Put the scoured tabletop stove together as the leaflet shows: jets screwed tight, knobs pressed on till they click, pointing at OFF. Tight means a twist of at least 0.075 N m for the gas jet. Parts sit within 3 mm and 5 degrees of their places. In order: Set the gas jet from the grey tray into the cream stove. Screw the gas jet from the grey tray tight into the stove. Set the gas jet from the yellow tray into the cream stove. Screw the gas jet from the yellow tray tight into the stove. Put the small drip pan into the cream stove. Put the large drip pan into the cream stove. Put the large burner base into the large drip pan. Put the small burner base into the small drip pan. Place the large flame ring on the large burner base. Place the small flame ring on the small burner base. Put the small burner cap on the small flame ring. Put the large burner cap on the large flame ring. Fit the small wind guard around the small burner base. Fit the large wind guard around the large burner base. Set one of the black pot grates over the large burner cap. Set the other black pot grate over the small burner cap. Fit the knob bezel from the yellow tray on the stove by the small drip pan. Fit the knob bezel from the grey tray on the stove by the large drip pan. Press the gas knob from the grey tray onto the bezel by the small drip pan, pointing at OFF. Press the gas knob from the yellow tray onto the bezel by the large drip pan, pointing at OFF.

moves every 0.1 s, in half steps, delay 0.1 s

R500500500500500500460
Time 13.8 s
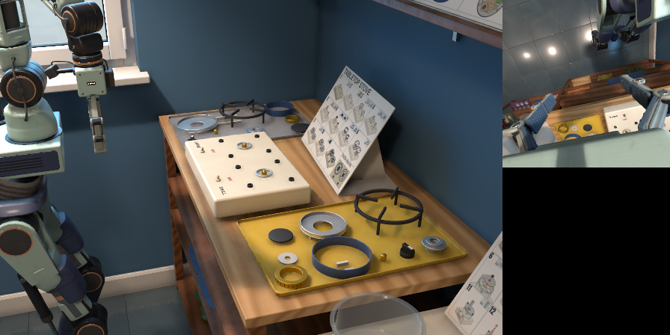C525 R408628566500600500470499596138e347522617

R508506517500494500460
R521514539500482500460
R534522565500470500460
R542528581500462500460
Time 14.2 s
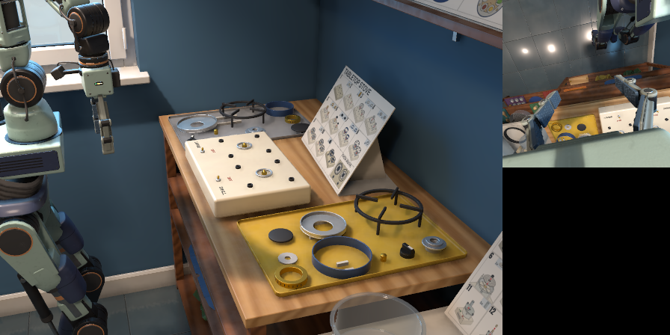C525 R412630572500600500462500592113e347522617

R546532592500460500460
R548534595500458500460
R547532593502458499460
R547532593502458499464
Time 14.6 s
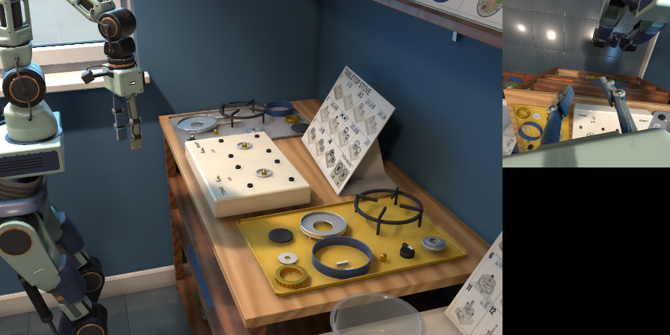C525 R422637592499600499435500576055e352522619

R549534596502458499500
R549534596502458499500
R551532595502456499500
R550532594502458499500
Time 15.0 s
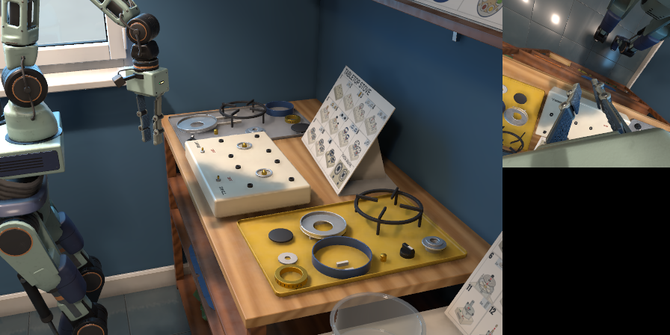C525 R432644613499600499414499551027e362522625

R548532595502458499500
R548532595502458499500
R548532592503458497500
R548532592503458497500
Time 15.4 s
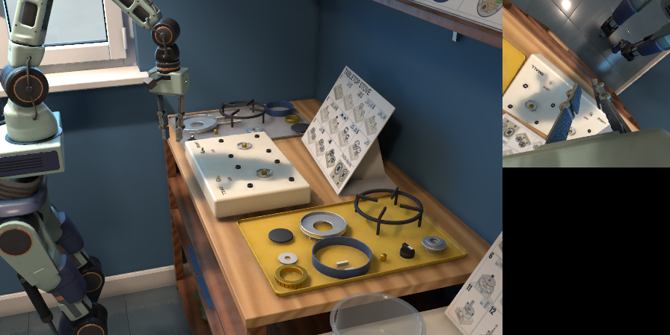C525 R443652633499600499402499521027e374526635

R548532592502458499500
R550532594502458499500
R544530583502462499500e542532543
R538524570502468499500
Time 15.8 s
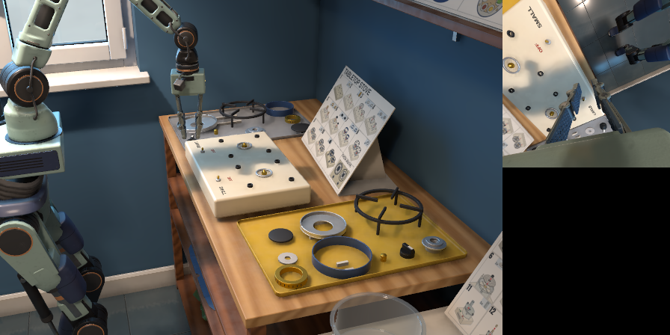C525 R453659653499600499401499489027e386532644

R527516550502478499500
R518510532502486499500
R508506517500492497500
R502502506
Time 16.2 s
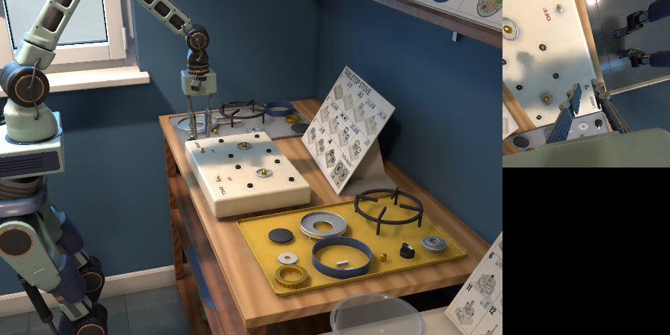C525 R459662663499600499403499474027e392538650

R500500500502500499500
hold
hold
hold
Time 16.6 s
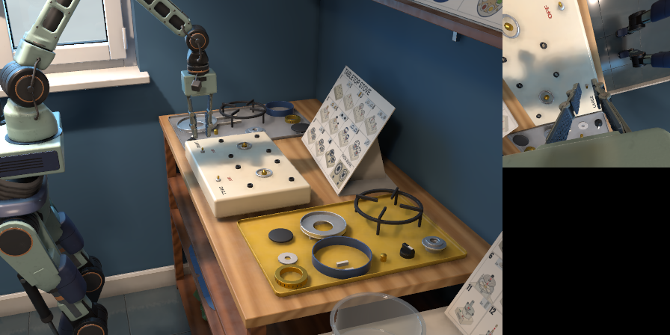C525 R459663664500600500404500473027e392538651

R501506527500498500500
R504514559500494500500
R504522584500492500500
R504526597500490500500
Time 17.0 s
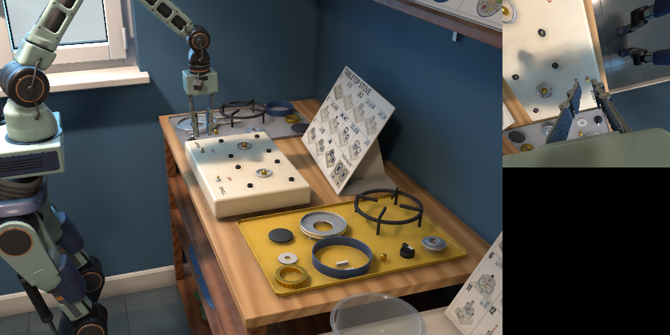C525 R459665672500600500404500471027e393539653

R503526606500490500500
R503526608502490499500
R504526610502488499500e510542557
R504528607502488499500e509548559
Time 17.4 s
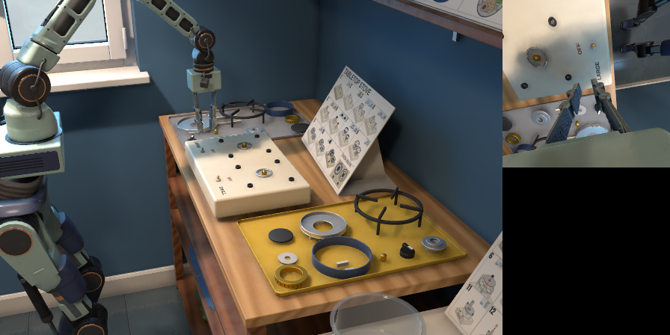C525 R460670695499600500407499463027e396547664

R504528604502490499500
R504526604502490499500
R506526606502490499500
R503528608502488499500
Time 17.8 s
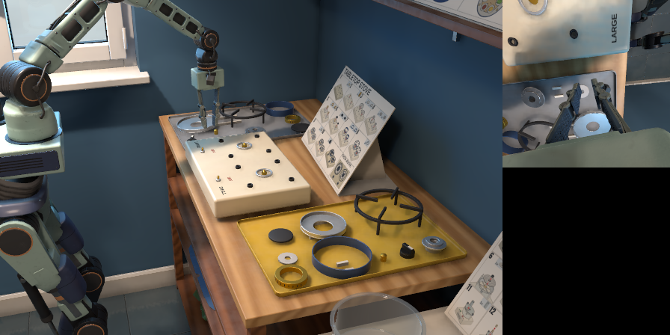C525 R461676718499600499410499456027e399558676

R503528603502488499500
R503524590502490499500
R504524572502494499500
R502524547502496499500
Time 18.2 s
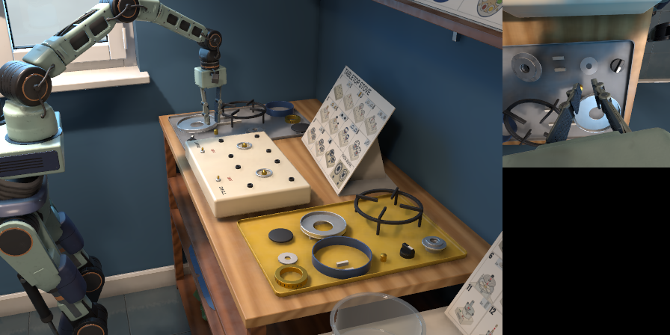C525 R462682740500600499414499449027e402575686

R502520524
R501514507
R501506502
hold
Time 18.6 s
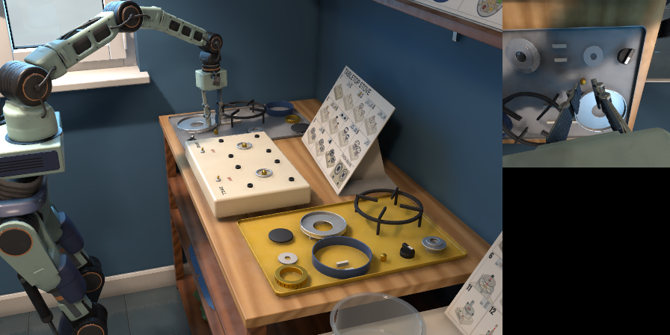C525 R462686744500600499415500448027e403582689

hold
hold
hold
R507518502
R514534504
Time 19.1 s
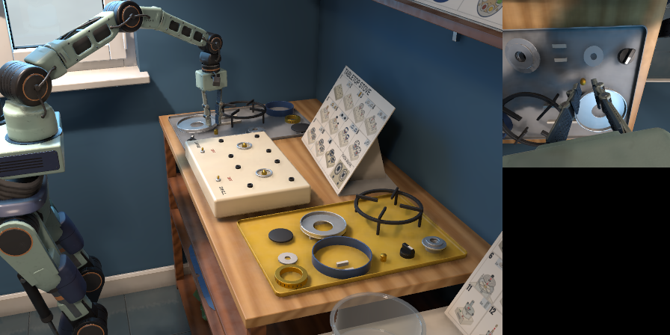C525 R462686744500600500415500448027e403582689

R511538504
R504530502
R500520500
R500512500
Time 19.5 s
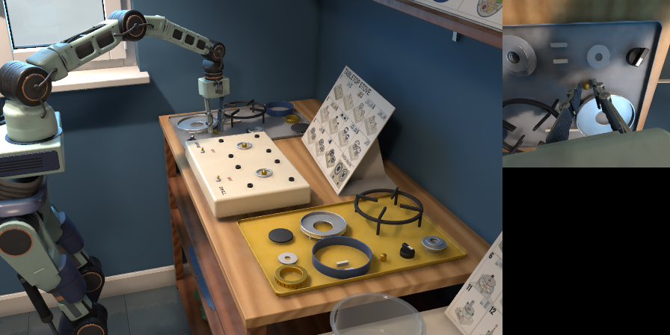C525 R464694745500600499415499448027e405589690

hold
R500502500
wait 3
R500500500500500500473
hold
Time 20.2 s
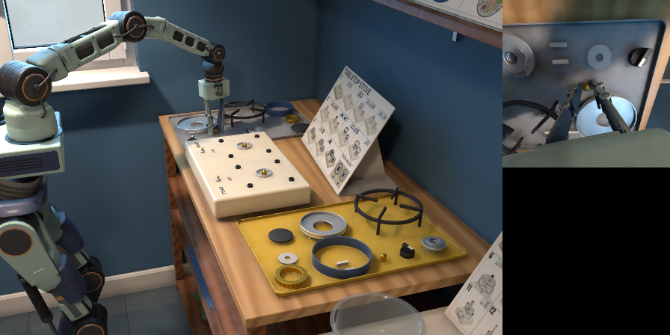C525 R464695745500600500415500448027e405590690

hold
hold
hold
hold
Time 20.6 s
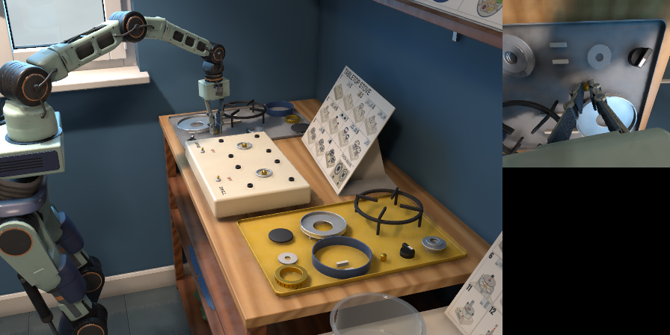C525 R464695745500600500415500448014e405590690

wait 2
R502474496
R506446488500494500500
R516438459500472500500e500442474
R529446431500448500500e510434458
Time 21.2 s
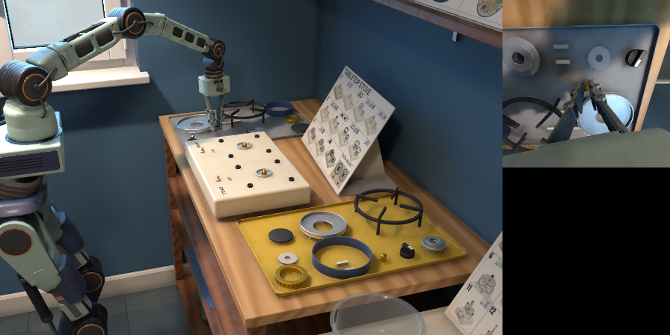C525 R465689744500600500416500446014e405586689

R538456410501434502500e522438444
R540462406498432501500
R538468407498432501500
R540470409498434501500
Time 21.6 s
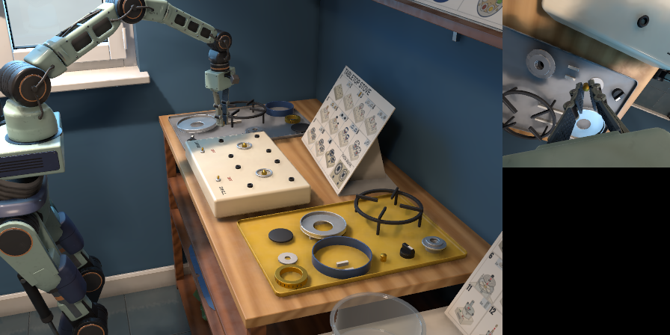C525 R472679726500600501447501415014e408572678

R538476410500442500500
R538478407499446498500
R539480405497438500500
R540484409498430501500
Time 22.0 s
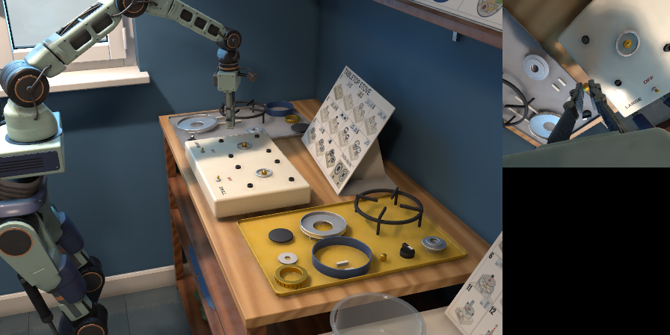C525 R481673706500600501491501400014e413564664

R532490425498440501500
R525492442500454500500e522496441
R518494452500462500500e533506420
R518498452500468500500e539516405
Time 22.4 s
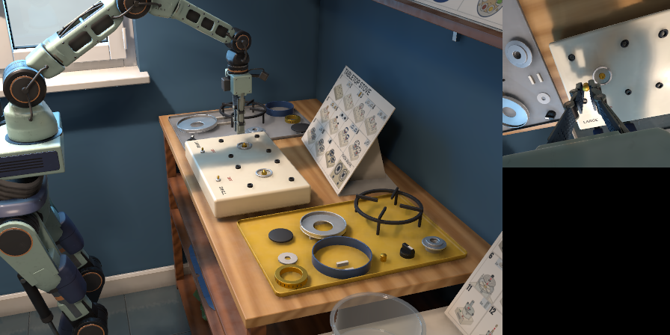C525 R487670689500600500535500406014e418562651

R517502458501474502500e538528407
R514506473501484502500e527528435
R508510488500494500500e515518470
R502508499
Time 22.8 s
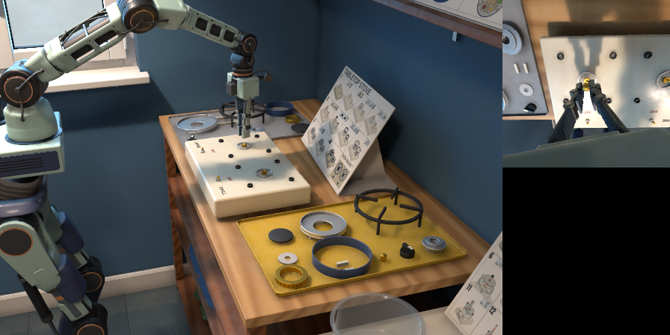C525 R491671681499600500553501415014e426567633

R498504501
hold
hold
hold
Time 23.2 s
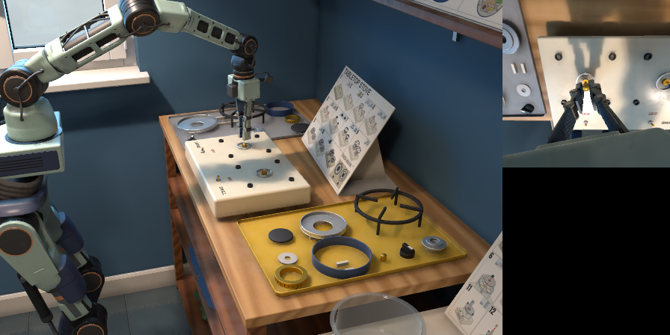C525 R491672680500600500553500415014e426568632

hold
R498508501
R498514501500498500500
R498516501
R501512502
R501512502
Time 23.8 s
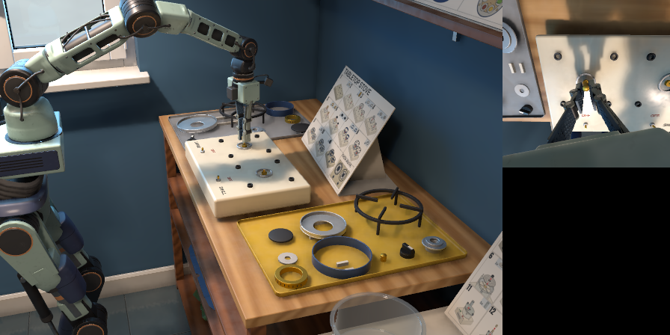C525 R491674680499600500554500416014e427569632

R500510500
R500506500
hold
hold
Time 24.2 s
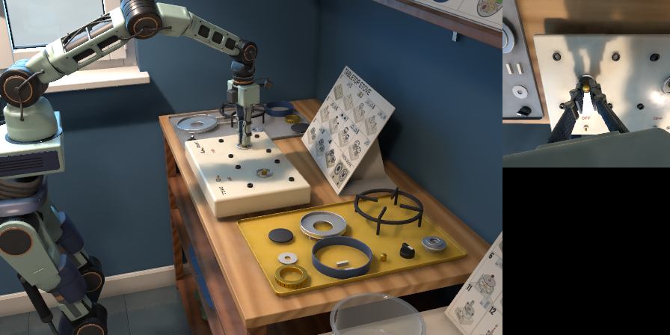C525 R491676681500600500554500416014e427570633

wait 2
R502502499
R502504499500508500500
R502504499500546500500
R500504500500588500500
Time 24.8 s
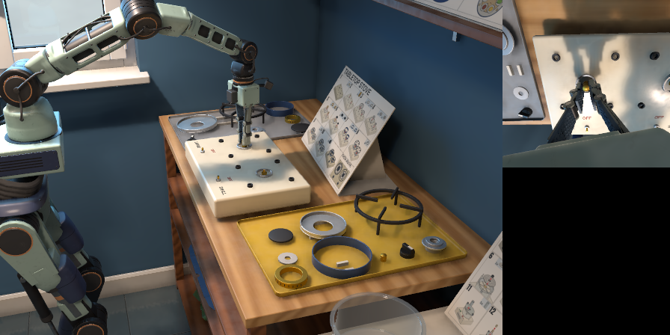C525 R491676681500600500548500412014e428570633

R502504499500606500500
R502504499500610500500
R502504499500612500500
R502504499500612500500
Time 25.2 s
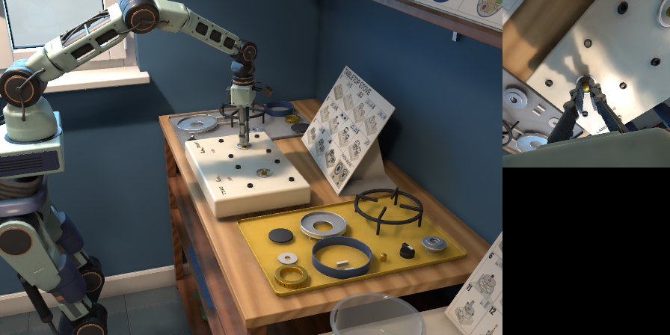C525 R491676681500600501471501404014e426568637

R502504499500612500500
R502504499498610501500
R502504499498612501500
R502502499499612498500
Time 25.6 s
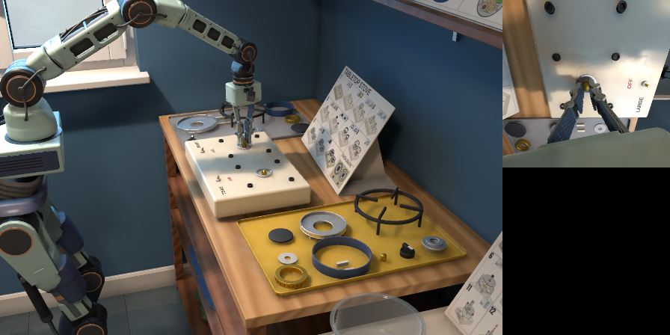C525 R491676681500600501410500456014e423566643

R502502499499612498500
R502502499500610500500
R502502499500610500500
R502502499498612501500
